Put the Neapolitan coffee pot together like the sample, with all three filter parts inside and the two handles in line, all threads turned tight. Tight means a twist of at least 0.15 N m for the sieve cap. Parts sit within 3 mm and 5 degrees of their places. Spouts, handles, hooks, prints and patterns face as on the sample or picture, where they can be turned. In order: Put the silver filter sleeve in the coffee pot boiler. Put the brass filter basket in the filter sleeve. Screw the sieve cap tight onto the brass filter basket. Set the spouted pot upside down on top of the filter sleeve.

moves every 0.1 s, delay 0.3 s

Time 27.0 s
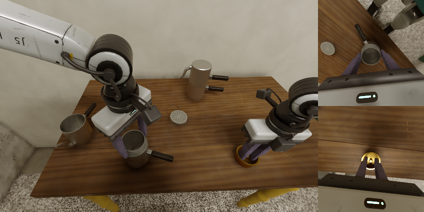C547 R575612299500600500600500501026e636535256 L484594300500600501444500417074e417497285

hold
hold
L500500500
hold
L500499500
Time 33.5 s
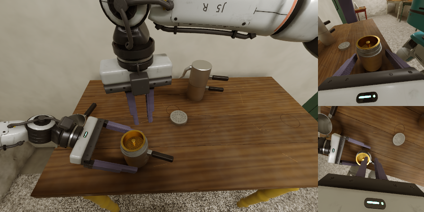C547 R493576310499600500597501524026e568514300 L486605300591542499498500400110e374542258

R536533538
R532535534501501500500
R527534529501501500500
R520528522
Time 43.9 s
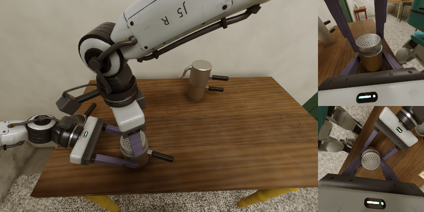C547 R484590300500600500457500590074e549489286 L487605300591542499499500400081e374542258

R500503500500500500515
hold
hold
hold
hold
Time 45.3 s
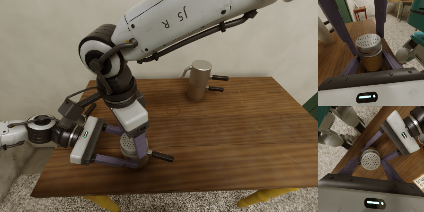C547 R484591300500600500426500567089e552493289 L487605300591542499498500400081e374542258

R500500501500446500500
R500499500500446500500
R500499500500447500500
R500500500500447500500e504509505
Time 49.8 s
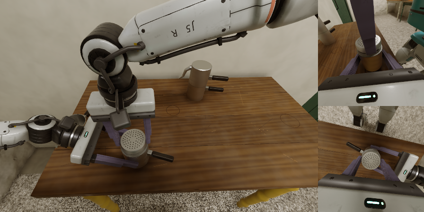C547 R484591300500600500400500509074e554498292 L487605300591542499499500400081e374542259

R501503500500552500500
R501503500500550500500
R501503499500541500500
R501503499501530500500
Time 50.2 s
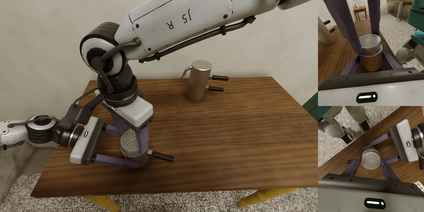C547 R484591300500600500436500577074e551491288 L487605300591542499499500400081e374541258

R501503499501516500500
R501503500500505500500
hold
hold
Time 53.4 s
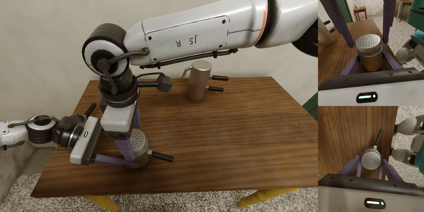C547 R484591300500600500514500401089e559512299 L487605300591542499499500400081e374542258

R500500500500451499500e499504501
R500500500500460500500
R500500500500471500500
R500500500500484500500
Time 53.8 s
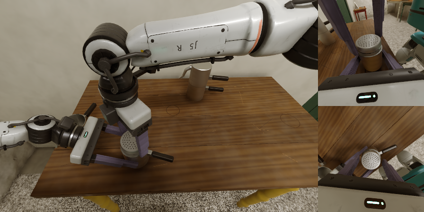C547 R484591300500600500580500440089e559516301 L487605300591542499499500400081e374542258

hold
hold
hold
hold
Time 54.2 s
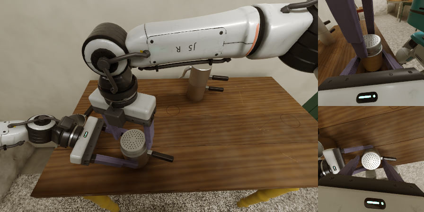C547 R484591300500600500596500473089e559517301 L487605300591542499499500400081e374542258

R500500500500500500460
R500500500500500500460
R500500500500500500460
R500500500500500500460
R500500500500500500490
R500500500500500500490
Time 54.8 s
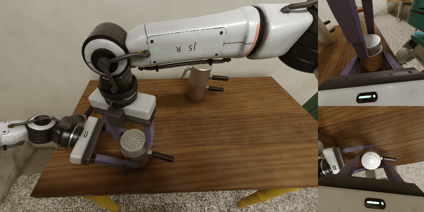C547 R484591300500600500596500473075e559517301 L487605300591542499499500400081e374542258

R500500500500506500490
R500501500500516500500
R500501500500529500500
R500502500500542500500
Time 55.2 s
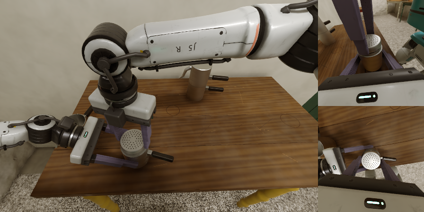C547 R484591300500600500595500469074e559517301 L487605300591542499499500400081e374542258

R500502500500550500500
R500502500500552500500
R500502500500552500500
R500502501500551500500e498488496
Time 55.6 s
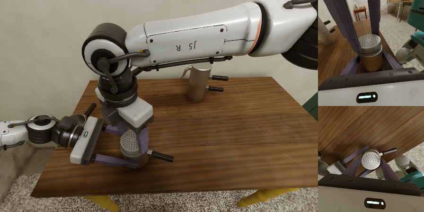C547 R484591300500600500562500422074e559515300 L487605300591542499499500400081e374542258

R500503501500551500500
R500503501500552500500
R500503501500552500500
R500503501500552500500
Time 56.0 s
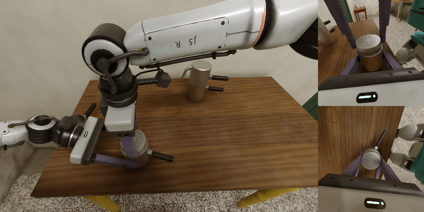C547 R484591300500600500489500401074e558510299 L487605300591542499499500400081e374542259

R500503501500552500500
R500503501500552500500
R500503501500552500500e495485493
R500503501500552500500
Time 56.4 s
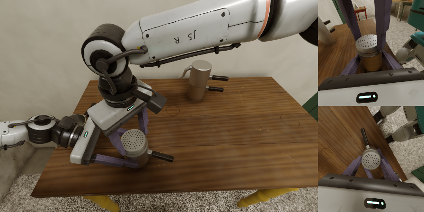C547 R484591300500600500422500438074e557505297 L487605300591542499499500400081e374542259

R500505501500552500500
R501506500500552500500
R501508500500552500500
R501509500500552500500
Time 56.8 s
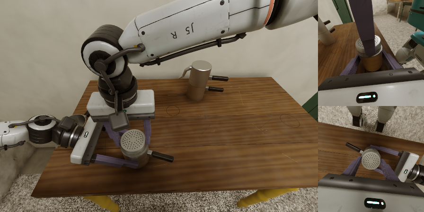C547 R484591300500600500401500511074e554499294 L487606300591542499498500400081e374542259

R501509500500553500500
R501509500500553500500
R502509500500547500500
R501509500500537500500
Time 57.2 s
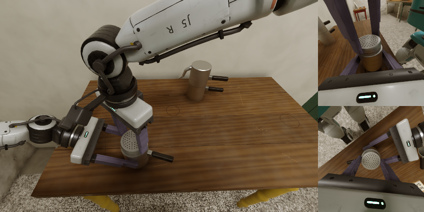C547 R483591300500600500437500578074e552494290 L487606300591542498498500400081e374542259

R501509500500523500500
R502509500500510499500
hold
hold
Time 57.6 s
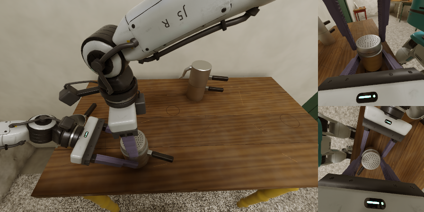C547 R483591300499600500487500599074e549489286 L487606300591542498498500400081e374542259

R501509500500501499532 L500500500500500500525
hold
hold
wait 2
L500500500500499500500
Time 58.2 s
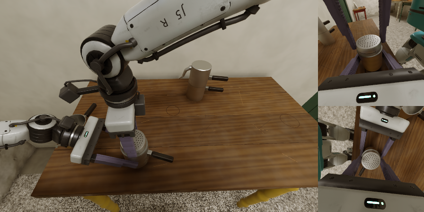C547 R483591300500600500489500599074e549489286 L486606300591542498498500400081e374542259

L499500500
R500497500 L494498501
R500495500 L487494502
R500496500 L475489504
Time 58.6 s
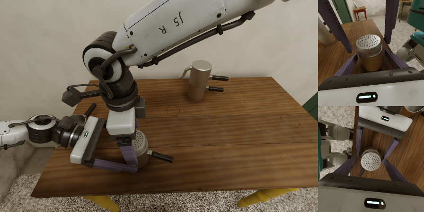C547 R484594300500600500490500599106e548490286 L487605299591542499498500400106e374542258

L464484507
R500500500 L456479514
R500499500 L453478519500500501500
R501493500 L457482520497498508500
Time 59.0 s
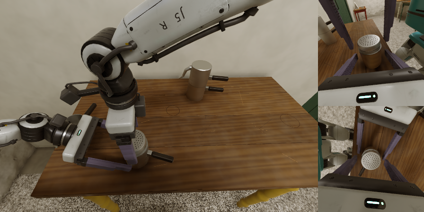C547 R484592300500600500490500599106e548489286 L478602301591542499499500400106e370540251

R502487501501500501500 L464487517494497515500
R507481504502498505500 L471492513491495521500
R511477507504496510500 L476496511490492525500e503482506
R513479509507493517500 L478497510491491527500
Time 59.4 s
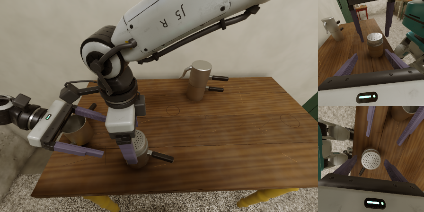C547 R484590300500600500490500599106e550488285 L459593308587549499501497400106e369536244

R512482509510490522500 L478497509493490527500
R510485509512490524500 L478497509493489527500
R509486509513490524500 L478497509494488527500
R509486509514490524500 L477496509496488526500e514474520
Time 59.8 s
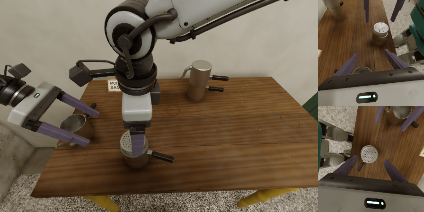C547 R488582303485599506484492598106e565483283 L449591312567574499513487402106e370530247

R509486508514491523500e549510482 L477495508497488525500
R507488505512494519500e534505483 L481494507498490520500
R505490505510496515500e522504487 L485496506499493514500
R504492503509495513500e527518494 L487497504499495511500
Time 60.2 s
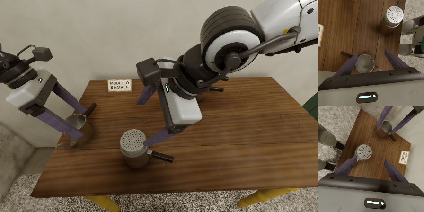C547 R493574307444581520477462590106e597486275 L438589316528596500538489408106e375517256

R505490503511495515500e548551500 L489497504500495510500
R508487505514495519500e561581497 L492497504500496508500
R512485509517496520500e555586486 L495498503500498505500
R513485509517497519500e539573478 L496499501500499502500
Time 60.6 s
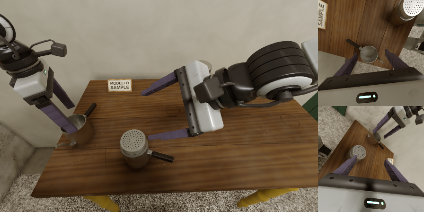C547 R495571309427564525481446582106e607490272 L432588318509600500549496413106e379513260

R512485507516497518500e528561475
R514485506515498518500
R516485507515499517500 L500500500500500501500
R513489506511499513500 L500500500
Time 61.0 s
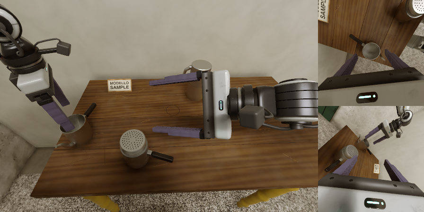C547 R500563311410530531497423564106e631530265 L429586319501600500553500415106e380510261

R509492504507500509500
R505496502
R502499500501500501500
hold
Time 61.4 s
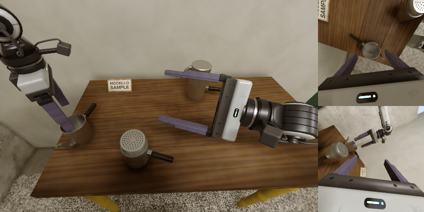C547 R505558314406503533514414548106e635542257 L428586319500600500553501415106e381510262

hold
hold
hold
hold
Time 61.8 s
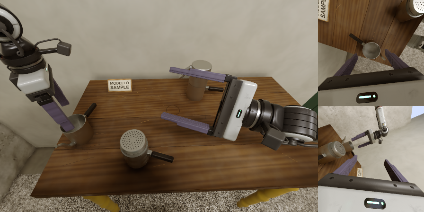C547 R506557314406500533516413547106e635542257 L429586319500600500553501415106e381510262

R499501499
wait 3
L500504500
L500509499
L500516499
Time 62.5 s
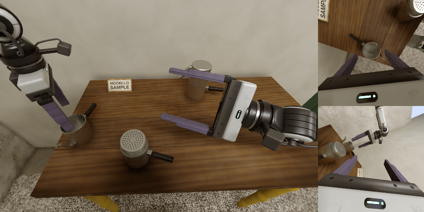C547 R506557314406500533516413547106e635542257 L429586319500600500553501415106e381510262

L500521499
L500521499
L500519499e498511503
L501517500e497514503
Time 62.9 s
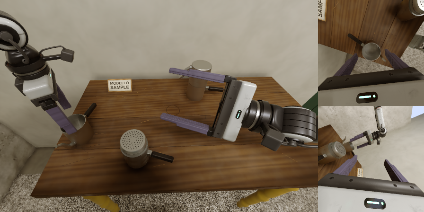C547 R506557314406500533516413547106e635542257 L429593319500600500553500415106e380513263

L500517500
L500514500
L500510500
hold
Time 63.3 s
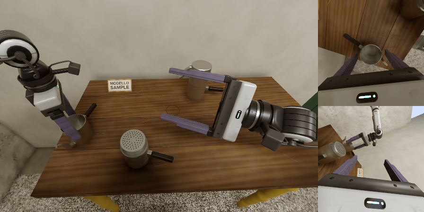C547 R506557314406500533516413547106e635542257 L429601319500600500553500415106e380518264

L500501500
L500500500
hold
L500500500500500500460
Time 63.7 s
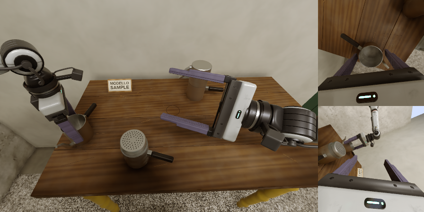C547 R506557314406500533516413547106e635542257 L429604319500600500553501415106e380518265

L500500500500500500460
L500500500500500500460
L500500500500500500460
L500500500500500500460
L500500500500500500490
L500499500500500500490
